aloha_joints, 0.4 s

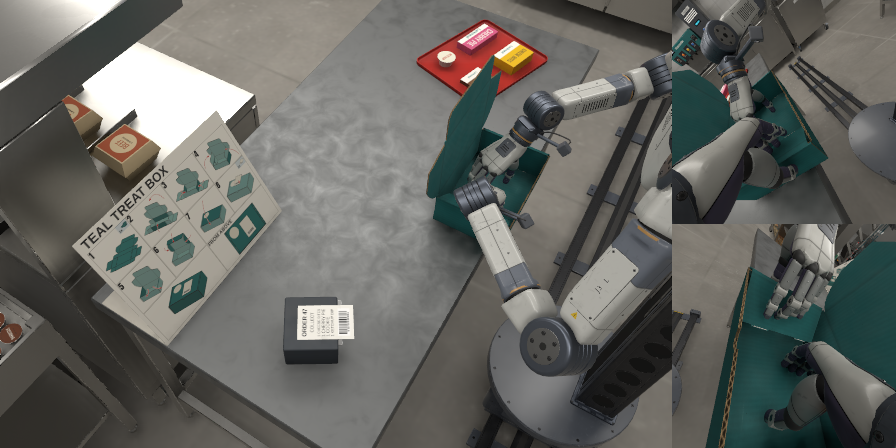R joints 12 31 -50 106 38 -52 -15, 391 -46 857, 1 1 -100, 46 89 1, 68, tips 15 5 124, 21 88 125, 4 88 125, -12 88 122, -27 91 109. L joints 10 37 -38 112 64 -70 -50, 356 107 905, -1 0 -100, -1 100 0, 47, tips 19 -34 125, 26 -102 126, 4 -91 129, -12 -84 123, -28 -95 107. Torso joints 861. Base. Camera 229 964 2010, 31 -50 -81, -85 -53 0
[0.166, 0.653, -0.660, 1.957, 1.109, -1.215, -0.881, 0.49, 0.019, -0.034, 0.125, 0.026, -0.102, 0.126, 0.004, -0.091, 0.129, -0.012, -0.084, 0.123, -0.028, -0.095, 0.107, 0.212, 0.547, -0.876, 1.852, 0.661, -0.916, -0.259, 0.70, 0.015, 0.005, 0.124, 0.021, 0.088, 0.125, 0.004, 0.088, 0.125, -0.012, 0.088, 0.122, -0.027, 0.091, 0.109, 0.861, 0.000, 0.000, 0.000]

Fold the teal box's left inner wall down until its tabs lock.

[0.176, 0.631, -0.679, 1.895, 1.105, -1.200, -0.921, 0.32, 0.018, -0.041, 0.123, 0.026, -0.102, 0.126, 0.004, -0.087, 0.129, -0.013, -0.082, 0.121, -0.028, -0.097, 0.106, 0.209, 0.548, -0.881, 1.829, 0.672, -0.902, -0.274, 0.69, 0.015, 0.006, 0.124, 0.021, 0.088, 0.125, 0.005, 0.087, 0.126, -0.012, 0.088, 0.122, -0.028, 0.091, 0.109, 0.861, 0.000, 0.000, 0.000]
